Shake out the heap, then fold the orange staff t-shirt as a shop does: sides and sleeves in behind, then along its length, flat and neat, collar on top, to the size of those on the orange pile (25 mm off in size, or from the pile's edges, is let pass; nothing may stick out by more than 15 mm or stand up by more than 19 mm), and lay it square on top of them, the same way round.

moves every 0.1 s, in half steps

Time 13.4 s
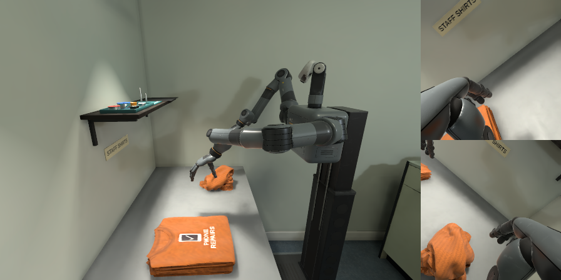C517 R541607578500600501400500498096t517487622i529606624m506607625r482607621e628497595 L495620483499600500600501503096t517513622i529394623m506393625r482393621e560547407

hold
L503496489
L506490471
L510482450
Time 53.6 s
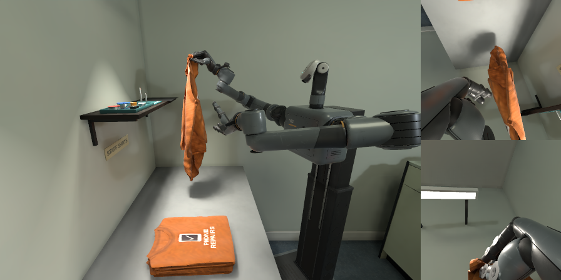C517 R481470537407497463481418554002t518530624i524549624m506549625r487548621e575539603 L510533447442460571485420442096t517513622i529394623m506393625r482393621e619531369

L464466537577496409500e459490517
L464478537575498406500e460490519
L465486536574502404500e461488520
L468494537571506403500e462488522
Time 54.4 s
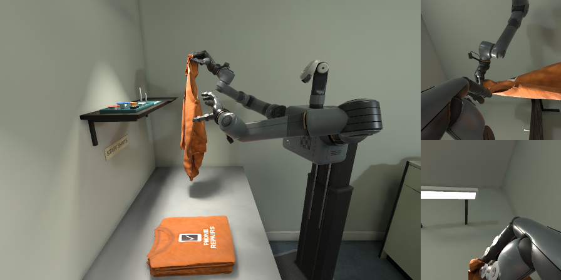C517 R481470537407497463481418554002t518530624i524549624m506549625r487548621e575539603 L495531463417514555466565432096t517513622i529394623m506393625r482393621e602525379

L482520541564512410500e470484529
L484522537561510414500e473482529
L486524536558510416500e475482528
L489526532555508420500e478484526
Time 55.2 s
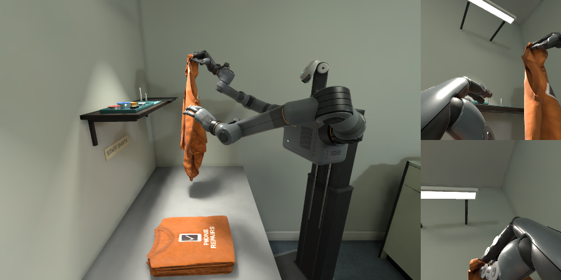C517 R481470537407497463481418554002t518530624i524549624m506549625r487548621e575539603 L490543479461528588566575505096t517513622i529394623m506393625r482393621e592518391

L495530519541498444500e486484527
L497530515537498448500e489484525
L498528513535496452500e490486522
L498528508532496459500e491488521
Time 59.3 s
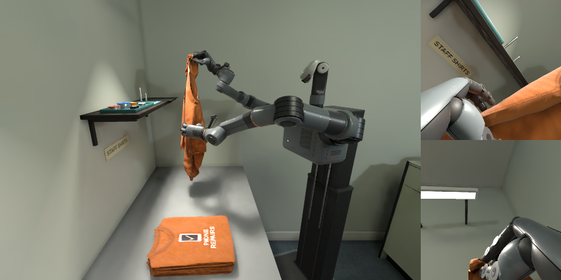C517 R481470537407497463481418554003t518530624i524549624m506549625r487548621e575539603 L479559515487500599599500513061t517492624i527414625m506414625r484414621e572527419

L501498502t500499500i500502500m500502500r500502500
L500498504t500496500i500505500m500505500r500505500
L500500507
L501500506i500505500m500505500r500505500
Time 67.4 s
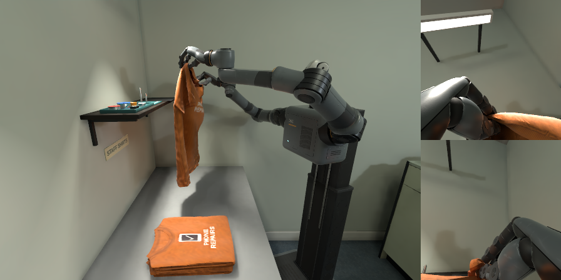C517 R483505578413542474451426545002t518530624i524548624m506549624r487548621e595564613 L477481495430552549553584487000t516462624i524448625m506448626r487453621e586506411

R502522499 L508464498487494529500
R499512498502500499500 L503478498494496517500
R499504498
hold
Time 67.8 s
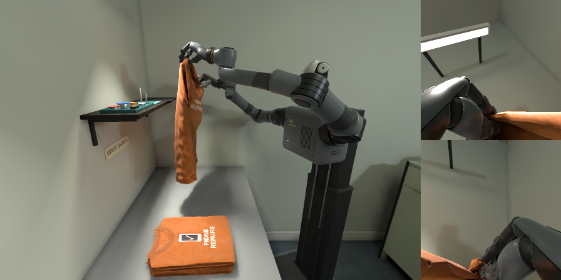C517 R483507577413542475451426545002t518530624i524548624m506549624r487548621e596566612 L477477494424547545545588484000t516462624i524448625m506447626r487453621e584509410

hold
hold
hold
hold
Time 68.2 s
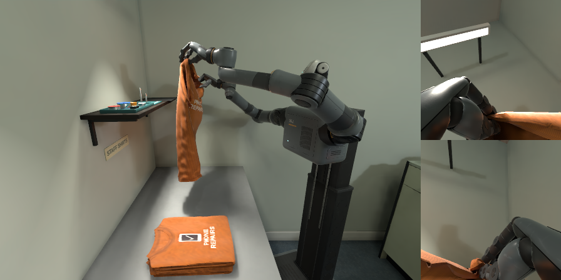C517 R483507577413542475451426545002t518530624i524548624m506549624r487548621e596566612 L477477495424547545545588484000t516462624i524448625m506447626r487453621e584509410

hold
hold
hold
hold
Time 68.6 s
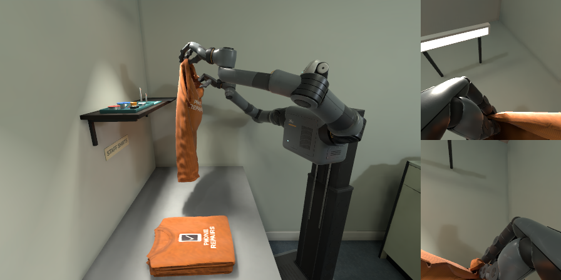C517 R483507577413542475451426545002t518530624i524548624m506549624r487548621e596566612 L477477495424547545545588484000t516462624i524448625m506447626r487453621e584509410

hold
hold
hold
hold
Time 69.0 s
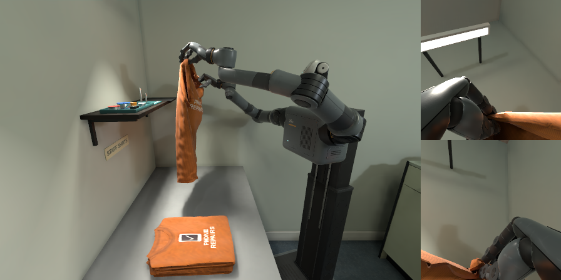C517 R483507577413542475451426545002t518530624i524548624m506549624r487548621e596566612 L477477495424547545545588484000t516462624i524448625m506447626r487453621e584509410

hold
hold
hold
hold
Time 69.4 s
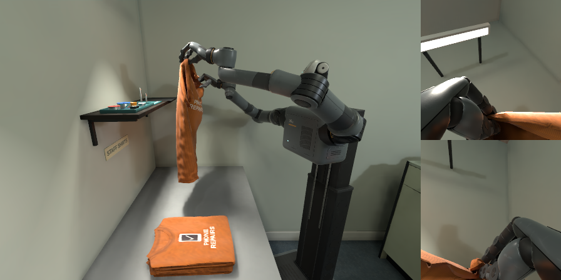C517 R483507577413542475451426545002t518530624i524548624m506549624r487548621e596566612 L477477495424547545545588484000t516462624i524448625m506447626r487453621e584509410

hold
hold
hold
hold
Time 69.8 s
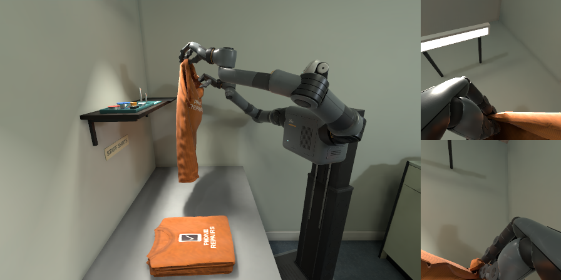C517 R483507577413542475451426545002t518530624i524548624m506549624r487548621e596566612 L477477495424547545545588484000t516462624i524448625m506447626r487453621e584509410

hold
hold
hold
hold
hold
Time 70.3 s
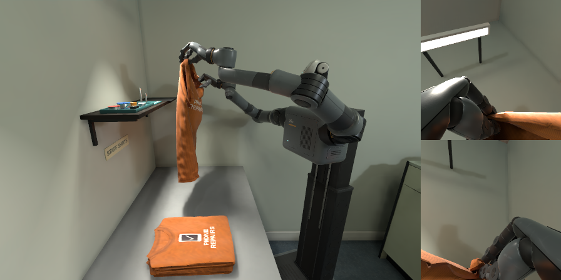C517 R483507577413542475451426545002t518530624i524548624m506549624r487548621e596566612 L477477495424547545545588484000t516462624i524448625m506447626r487453621e584509410

hold
hold
hold
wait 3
Rt502527490i499486493m500493496r500502500
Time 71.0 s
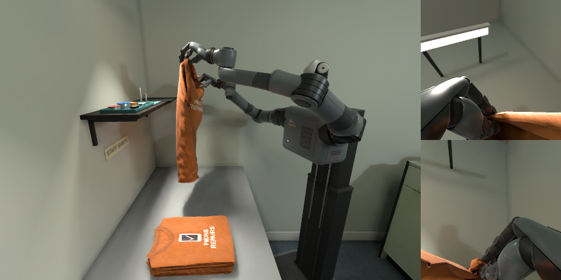C517 R483507577413542475451426545002t518530624i524548624m506549624r487548621e596566612 L477477495424547545545588484000t516462624i524448625m506447626r487453621e584509410

Rt500511497i500505501m500508501r499511501
Rt499489500i502526502m500528501r498528502
Rt499477500i503536500m500533501r497538500
Rt499472500i503531498m500525499r497527499
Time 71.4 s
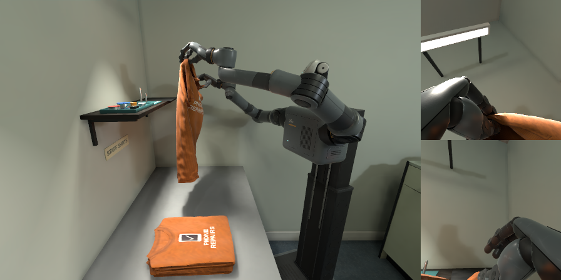C517 R483507577413542475451426545042t517517624i526576626m506576626r485579623e596566612 L477477495424547545545588484000t516462624i524448625m506447626r487453621e584509410

Rt500483500i502517498m500513499r499513498
Rt500495500m500507499r500503499
Rr500501499
Rm500502500
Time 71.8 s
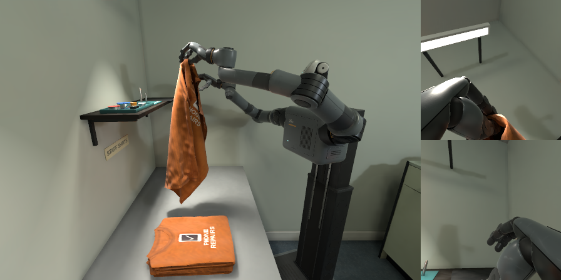C517 R483507577413542475451426545062t517507624i527586624m506586625r484586621e596566612 L477477495424547545545588484000t516462624i524448625m506447626r487453621e584509410

hold
hold
hold
R505510513495500496500 L501498502
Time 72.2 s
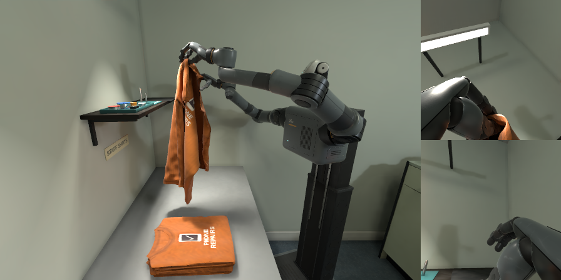C517 R483507578413543474450426545062t517508624i527586624m506586625r484586621e596566612 L477477495424547545545588484000t516462624i524448625m506447626r487453621e584509410

R510524522491498492500 L502496503
R513538523484496488500 L502494508
R515548519478494490500e527534498 L502494511498500501500
R514556513475492493500 L504494514
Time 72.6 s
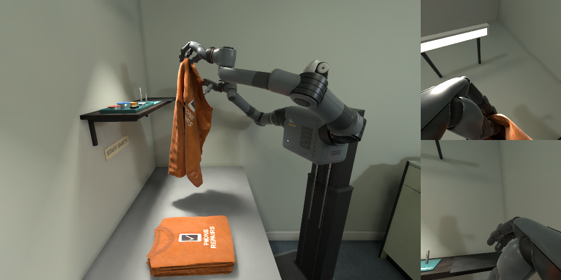C517 R486516582417545465444436553062t517508624i527586624m506586625r484586621e600572612 L477476496424547545545588484000t516462624i524448625m506447626r487453621e584508411

R509562508473492497500 L506494515
R508566507470492496500 L507494517
R507566505470492496500 L506494518e504488514
R506566503473492497500 L507494519
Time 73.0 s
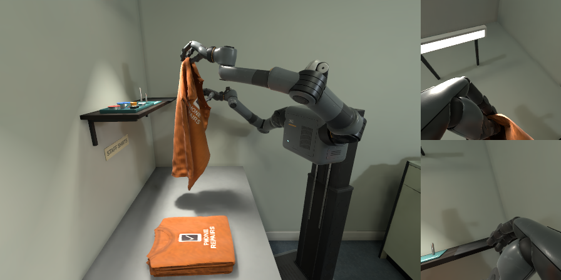C517 R488531583421537452439450562062t517508624i527586624m506586625r484586621e606585609 L478475500424547545544588484000t516462624i524448625m506447626r487453621e584507414

R506564503473490497500 L508494518
R505560501472490495500e531536482 L507496517
R503558501474490494500 L505496516
R502556499474488492500 L505496516
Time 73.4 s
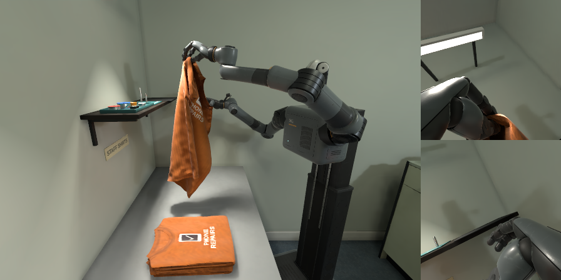C517 R489544583426528439433466566062t517508624i527586624m506586625r484586621e612594604 L479474504424547545544588484000t516462624i524448625m506447626r487453621e584506416

R502552499474486492500 L505496516
R502550496474484492500 L505496516
R503550494476486491500 L505496513
R502548492476486491500 L505496513
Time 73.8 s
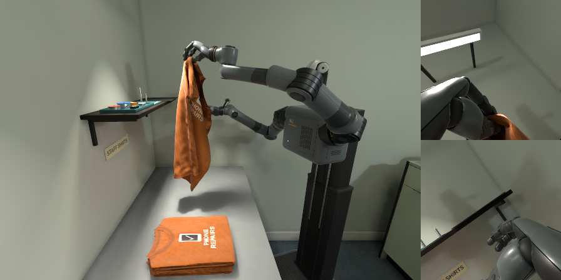C517 R489555581435520427424483563062t517508624i527586624m506586625r484586621e617596603 L480474508424547545544588484000t516462624i524448625m506447626r487453621e584505419

R501546490476486491500 L504496511
R501542490477486492500 L504498511
R499536491480488493500e512492505 L503498510
R499526491485492495500e507492505 L502498508
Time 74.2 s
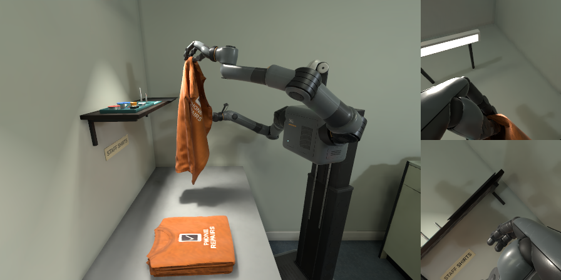C517 R490563579443510418418497557062t517508624i527586624m506586625r484586621e620596603 L481473510424547545544588484000t516462624i524448625m506447626r487453621e583505420

R500518493491494496500e504496502 L501498506
hold
hold
R502500499499500498500
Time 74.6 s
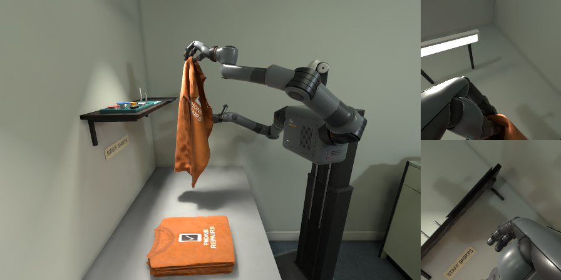C517 R490565578445508417417500555062t517508624i527586624m506586625r484586621e621595603 L481473511424547545544588484000t516462624i524448625m506447626r487453621e583505421

hold
R500498500500500500500
R500498500
hold
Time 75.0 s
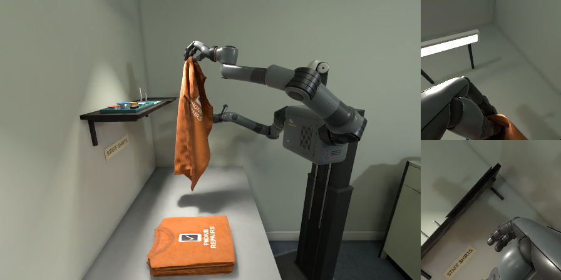C517 R490565578445508417417500555062t517508624i527586624m506586625r484586621e621595603 L481473511424547545544588484000t516462624i524448625m506447626r487453621e583505421

hold
hold
hold
hold
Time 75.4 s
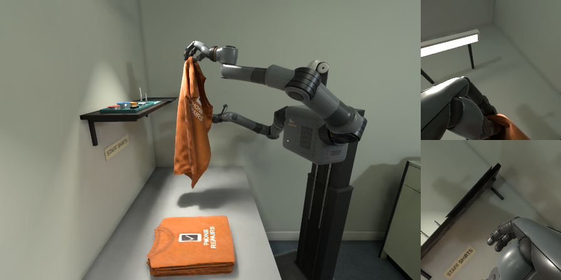C517 R490565578445508417417500555062t517508624i527586624m506586625r484586621e621595603 L481473511424547545544588484000t516462624i524448625m506447626r487453621e583505421

hold
hold
hold
hold
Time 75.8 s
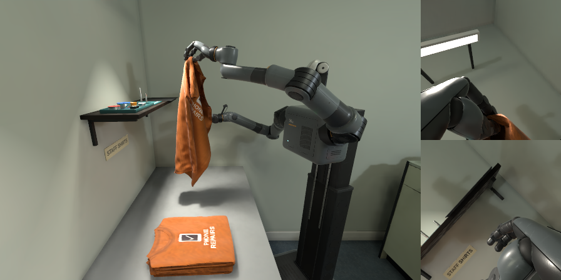C517 R490565578445508417417500555062t517508624i527586624m506586625r484586621e621595603 L480473511424547545544588484000t516462624i524448625m506447626r487453621e583505421

hold
hold
hold
hold
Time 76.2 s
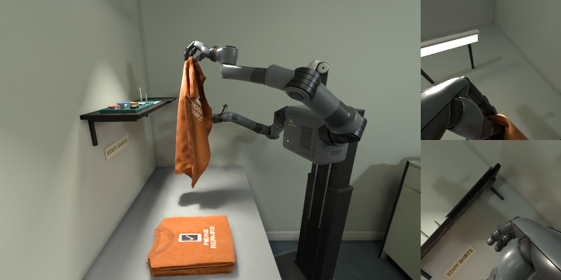C517 R490565578445508417417500555062t517508624i527586624m506586625r484586621e621595603 L481473511424547545544588484000t516462624i524448625m506447626r487453621e583505421

hold
hold
hold
hold
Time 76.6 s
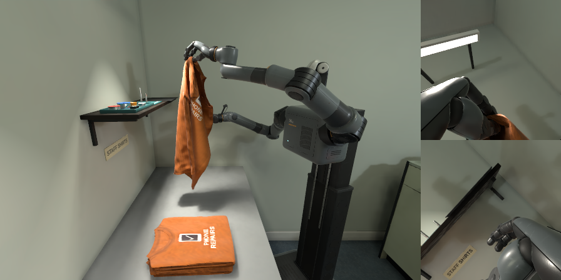C517 R490565578445508417417500555062t517508624i527586624m506586625r484586621e621595603 L481473511424547545544588484000t516462624i524448625m506447626r487453621e583505421

hold
hold
hold
hold
